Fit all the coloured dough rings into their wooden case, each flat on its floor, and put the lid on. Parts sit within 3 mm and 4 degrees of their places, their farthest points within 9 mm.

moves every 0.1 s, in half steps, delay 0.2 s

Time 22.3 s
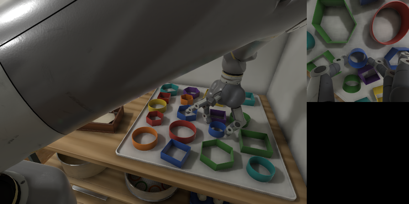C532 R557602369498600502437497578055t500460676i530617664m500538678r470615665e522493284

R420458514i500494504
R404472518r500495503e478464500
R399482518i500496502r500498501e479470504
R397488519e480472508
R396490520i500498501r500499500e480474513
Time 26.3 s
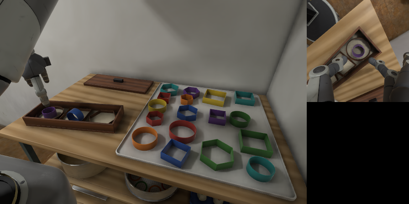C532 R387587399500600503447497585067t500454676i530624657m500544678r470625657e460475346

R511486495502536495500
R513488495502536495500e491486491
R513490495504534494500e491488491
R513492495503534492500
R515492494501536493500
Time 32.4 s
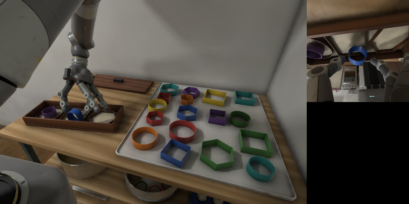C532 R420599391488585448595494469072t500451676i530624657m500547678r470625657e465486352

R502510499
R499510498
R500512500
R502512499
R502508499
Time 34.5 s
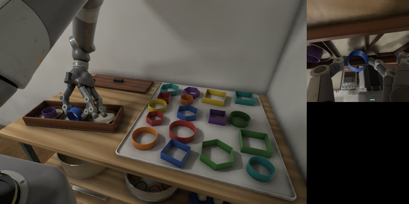C532 R420601390488585449595494469056t500459676i530610668m500538678r470610668e466488353

R500472500
R499482498
hold
hold
hold
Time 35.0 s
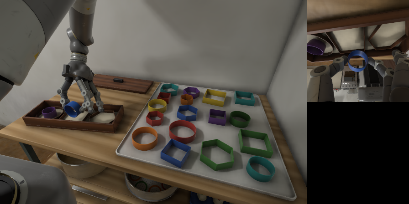C532 R420594390488585449595494469056t500459676i530604672m500538678r470603672e465483351

hold
Re478490500
Re459480499
Re454478499
Re454480499
Re454484499
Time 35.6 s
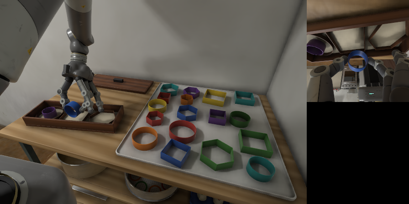C532 R420595390488585448595494469056t500459676i530603672m500538678r470603673e460481351

Re454486499
Re454488499
Re454488499
Re454492499
Re456492498
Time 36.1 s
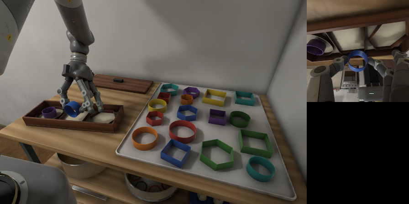C532 R420595390488585448595494469056t500459676i530603672m500538678r470603673e448476350

Re456494498
Re456496498
Re455500500
Re455500500
Re450502499
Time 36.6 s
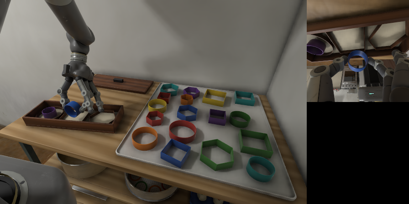C532 R420595390488585448595494469056t500459676i530603672m500538678r470603673e436474349

Re452504498
Re456506498
R503490501
R504478503502500499500
R507468510512500496500
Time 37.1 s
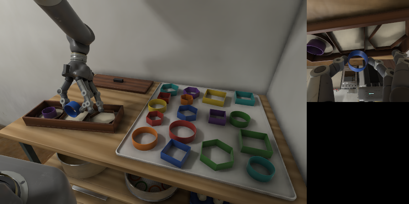C532 R420594390488585448595494469056t500459676i530603672m500538678r470603673e424475348

R511464517520498492500
R517468525529498490500
R522478529532498488500
R523486531532498488500
R524490533534498487500
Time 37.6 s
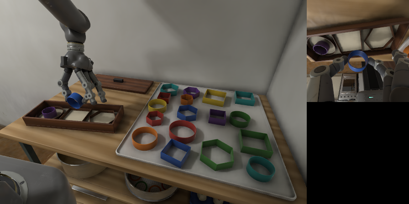C532 R423587395494593464595494469056t500459676i530603672m500538678r470603673e423467341

R524492533535498489500
R524492533535498489500
R524494533534498487500
R524496533534498487500
R525498535534498487500
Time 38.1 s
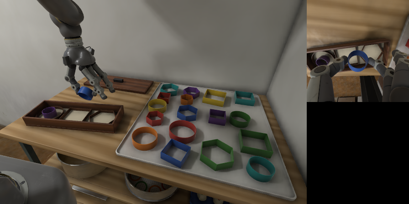C532 R431584406506600498595493469056t500459676i530603672m500538678r470603673e421457328

R525498535536500486500
R525500532536500486500
R524502533534498487500
R524504533534498487500
R524506533534498487500
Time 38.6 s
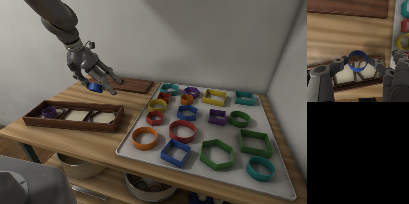C532 R437584415516595526594493467056t500459676i530603672m500538678r470603673e419454323

R524506533534498487500
R524508533536498486500
R525516535534498487500
R522522534530498489500
R519524524519500493500
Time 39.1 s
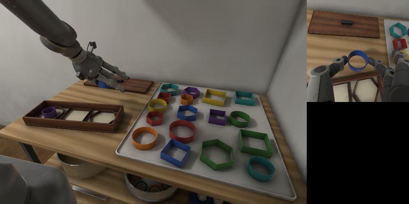C532 R444585425525580555594493467056t500459676i530603672m500538678r470603673e407457322

R511526512509500495500
R505520504
hold
hold
hold
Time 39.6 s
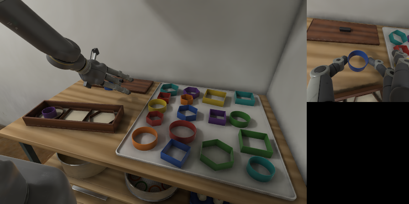C532 R447591430528572564594492467056t500459676i530603672m500538678r470603673e396467329

R502508499
R500516500
R500524500501500502500
R500528500
R502528499501500502500i500499500m500492498
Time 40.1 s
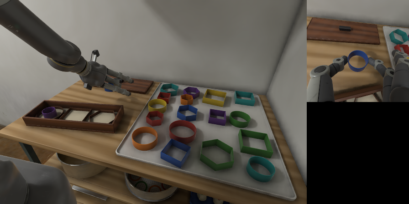C532 R447593430528572564594493467056t500459676i530603672m500538678r470603673e395468330

R500526500499500503500
R500528500499500503500
R501526502501500502500
R500526500
R500524500
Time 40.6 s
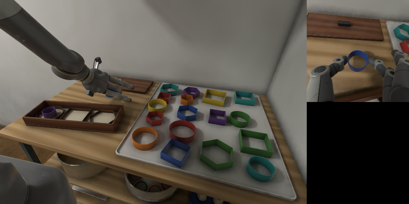C532 R447601430527572564594495466056t500459676i530602672m500538678r470603673e395473335

R502520499
R500514500
R500506500
R499502498
hold
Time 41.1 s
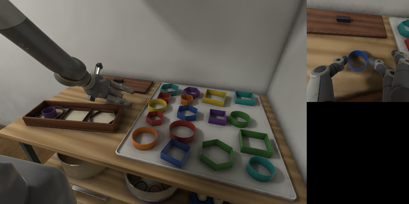C532 R447606430527572564594495467056t500459676i530602672m500538678r470603673e394477338

R500500500
Rt500504499m500495499
Rt500501500m500498500
Rt500499500m500501500
Rt500498500m500502500
Rt500496500m500503500
hold
Ri500503499m500502500r500503498
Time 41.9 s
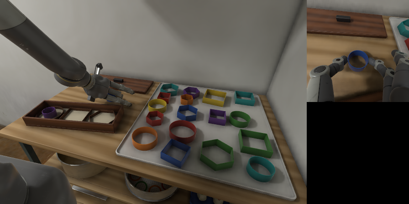C532 R447606430527572564594495466059t500458676i530602672m500540678r470603673e394477338

Ri500512493r500512492
R500498500i500516489r500515490
R500488500i500515490m500501500r500515489
R500478500498500501500i500511491r500511491
R500472500493500504500i500507494r500507494
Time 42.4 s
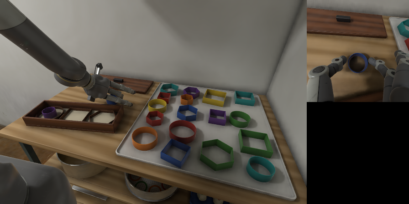C532 R447606430527572564594495466064t500455676i530612667m500542678r470612667e394477338

R501476502485500506500i500503497r500505496
R501484502478498509500i500503497
R503490501474498511500i500503497
R504490503473498509500t500497500i500503497m500503500
R502490504473498509500i500503497
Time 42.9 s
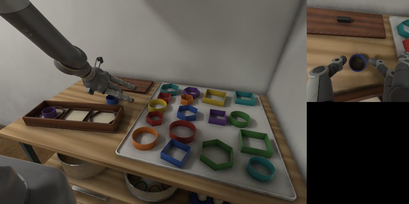C532 R447601430524579556594495467064t500455676i530620661m500543678r470624657e405468336

R502490504471498510500i500503497
R504490503469498514500i500503497
R502492504467498515500
R502494504466498513500i500505496
R499494503466496513500
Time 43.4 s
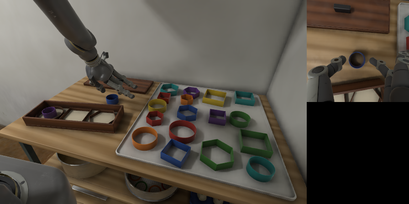C532 R447598430514594531595496470069t500453676i530616664m500545678r470624657e433464339

R499496503468496512500
R501500502471498510500i500505496
R500504500480500508500i500505496
R500506500487500505500
hold
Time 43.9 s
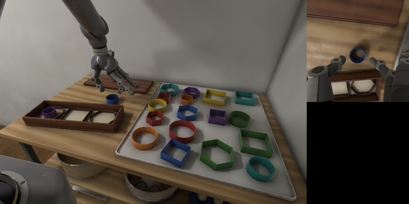C532 R447597430505600505596497473070t500452676i530621660m500545678r470624657e440471346

hold
hold
hold
R500508500t500502500i500499501m500497500
R502518499t500505499i500495504m500493499r500496503
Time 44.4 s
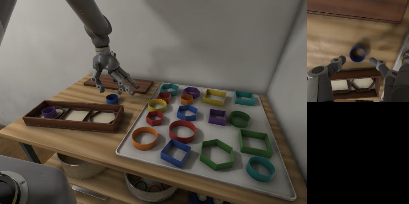C532 R447598430503600499596497474070t500452676i530625657m500545678r470624657e441474349

R502526499t500502500i500499500m500497500r500499500
R501530502t500501500i500501499m500501500r500501499
R500526500t500499501
R500518500t500499500
R500510500
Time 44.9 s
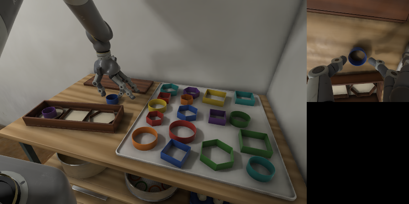C532 R447604430503600499596497473065t500455676i530624657m500543678r470624657e441477351

hold
hold
Rt500504500m500496500
Rt500505500m500495500
hold
Rt500505500m500495500
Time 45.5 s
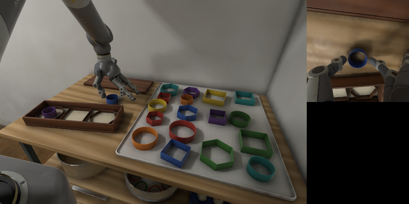C532 R447606430503600500596497473064t500455676i530625657m500542678r470625657e441478352

Rt500505500m500495500
Rt500501500m500499500
Rt500503499i500497502m500495499r500497502
Rt500504499i500493506m500493499r500493506
R502498499i500493506m500492499r500493506
R502486499i500492506r500492506
R500472500t500505500i500492506r500492506
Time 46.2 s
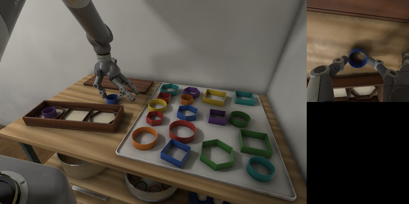C532 R447606430503600500596497473056t500459676i530621660m500538678r470621660e441478352

R497452499i500492506r500492506
R491438496500496500500i500492505r500492505
R463436481500486500500i500492505r500492505
R433446465498476501500
R411462458498468501500t500504499i500495503r500495503
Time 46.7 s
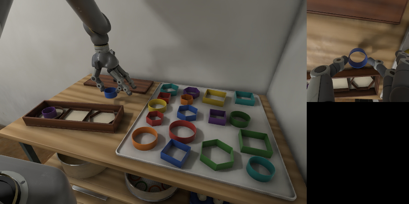C532 R446594429503600500597497476055t500460676i530609669m500538678r470609669e440473347

R407478455500464500500
R404488453500462500500
R403492451497464499500
R401496452497464499500
R404500453500464500500
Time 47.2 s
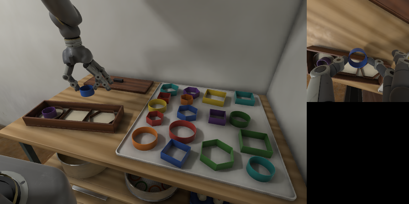C532 R421586417502600501600497508055t500460676i530603672m500538678r470603672e433462337

R404500453501462502500
R406504452498464501500
R411512458498470501500
R423522463498478501500
R453526475498488501500e487508509
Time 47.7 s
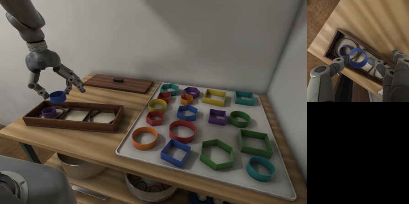C532 R395587404503600501591497541055t500459676i530603672m500538678r470603672e425459331

R481524489501496502500e497508511
R495516498e499504507
Re500502504
hold
R503498501500500500500
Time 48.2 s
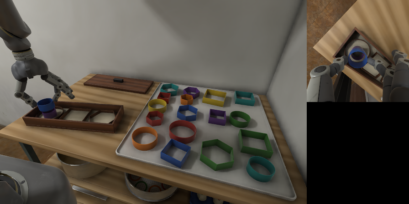C532 R385592400502600501587498549055t500459676i530603672m500538678r470603672e421460332

R503500501
R502506499
R502512499
R503514501
R503514501
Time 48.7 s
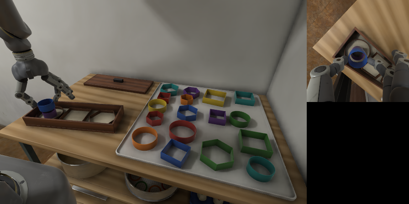C532 R386594400502600501587498549055t500459676i530603672m500538678r470603672e421461333

R500516500
R499520498
R500524500
R500528500
R500526500
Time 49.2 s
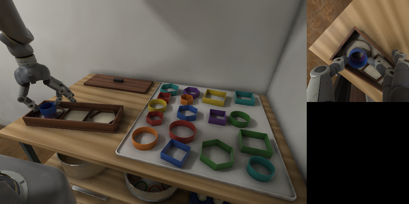C532 R386598400502600501587498549055t500459676i530603672m500538678r470603672e420462335

R502520499
R502510499
hold
R500500500
hold
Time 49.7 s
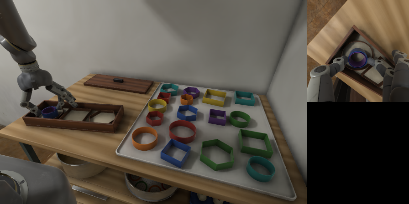C532 R386603400502600501587498549055t500459676i530603672m500538678r470603672e419465338

Rt500503499m500495499
Rt500501500m500498500
Rt500499500m500501500
Rt500498500m500502500
Rt500497500m500504500
Rt500497500
hold
Ri500510494r500510494
R500498500i500515490r500515490
R500488500i500516489r500516489
R502472499t500496500i500513490m500504500r500513490
R515454494t500493500m500507500
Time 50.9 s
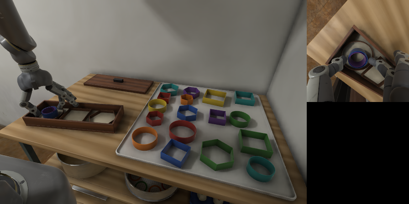C532 R386603400502600501587498549063t500456676i530610668m500542678r470610668e419465338

R532444488t500493500i500505496r500505496
R560452476
R586468467500498500500i500502498r500502498
R598482463500496500500
R600488462499496498500m500501500
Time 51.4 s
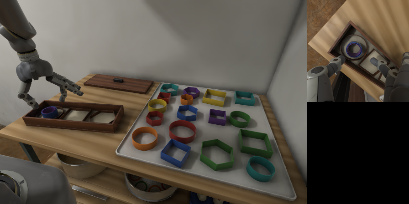C532 R393592397502600502587497549076t500450676i530624658m500548678r470624658e424457329

R600492462497496499500
R600494462497496499500
R602496461499494498500
R600496462500494500500
R600496462500496500500
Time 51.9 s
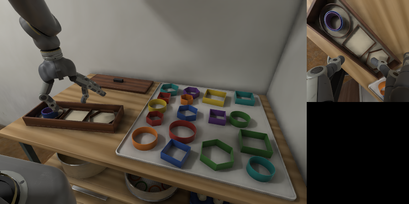C532 R421588387502600502585498552077t500449676i530625657m500549678r470625657e435450317

R600498462499496498500
R600498462499496498500
R600498462499496498500
R602500461499496498500
R600500462500494500500
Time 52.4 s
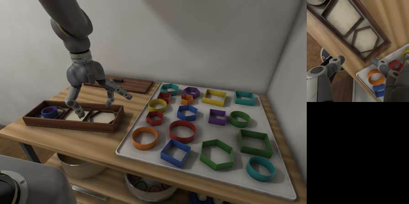C532 R448588376502600502582497557077t500449676i530625657m500549678r470625657e443446308

R600500462498494501500
R600500462499496498500
R600502462499496498500
R600502462499496498500e536504491
R601500464499494498500
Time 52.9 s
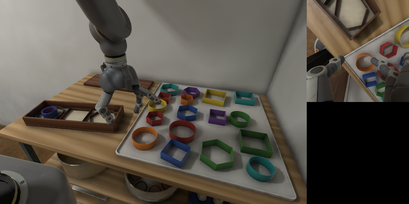C532 R476588366501600502579498561077t500449676i530625657m500549678r470625657e450445303

R600502462
R598502463500496500500
R600502462500494500500
R602502461499494498500
R599502461499496498500
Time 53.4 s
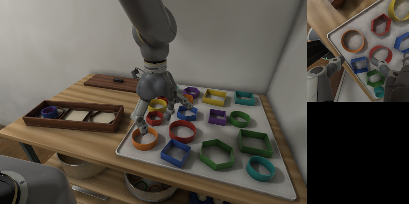C532 R507588354501600502576498565077t500449676i530625657m500549678r470625657e463447302

R598504463499496498500
R600504462501496497500
R600506462502496499500
R600506462500494500500
R600506462499494498500
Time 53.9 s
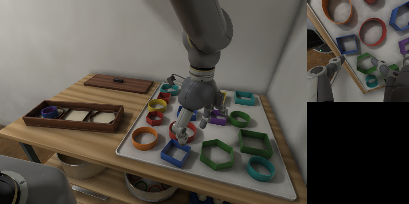C532 R534589344501600502573498568077t500449676i530625657m500549678r470625657e477453301

R598508463499496498500
R597510461
R598514463501498497500
R591520467
R575526471
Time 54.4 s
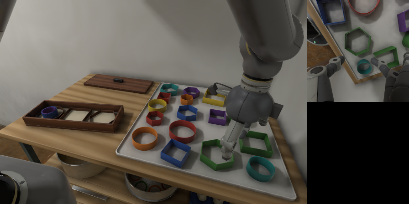C532 R559591334501600501570498571077t500449676i530625657m500549678r470625657e489460300

R547526483
R520524492500498500500
R505514497
hold
hold
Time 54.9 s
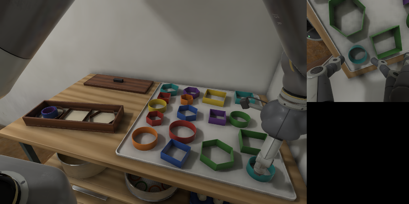C532 R576598328501600502569498572077t500449676i530625657m500549678r470625657e502469299

hold
hold
R501508502t500501500m500499500
R499516503t500504500i500497503m500494500r500497503
R498522501t500501500i500500501m500499500r500500501e510508497
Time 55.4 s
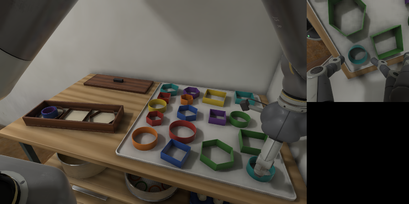C532 R576598328501600502569498572077t500449676i530625657m500549678r470625657e501469299

R498526501e512510496
R500524500i500501499r500501499
R500518500
R500508500
Ri500503497r500503497
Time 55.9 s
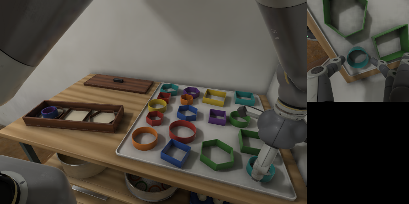C532 R576605328501600502569498572074t500450676i530623658m500548678r470623658e505472300

hold
Rt500505500i500503498m500495500r500502498
hold
Rt500505500m500495500
Rt500505500m500495500r500503497
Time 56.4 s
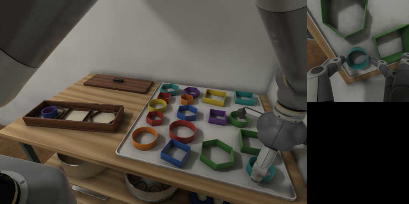C532 R576605328501600502569498572072t500451676i530623658m500546678r470622659e505472300

Rt500501500m500499500
Rt500503499i500499501m500495499r500502498
Rt500504499i500493506m500493499r500499501
Rr500496503
R500494500t500505499i500492506m500493499r500495504
R500482500i500492506r500495504
R496462500i500492506r500494504
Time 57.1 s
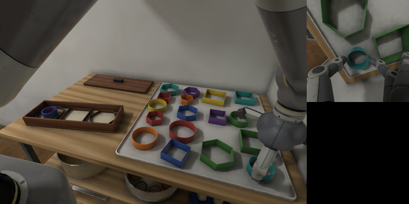C532 R576605328501600502569498572065t500455676i530618662m500543678r470617664e504472300

R488444504i500492505
R464442514t500504500i500492505r500497502
R432454526500502500500i500493504r500495503
R410466535i500495503r500495503
R402478537500504500500
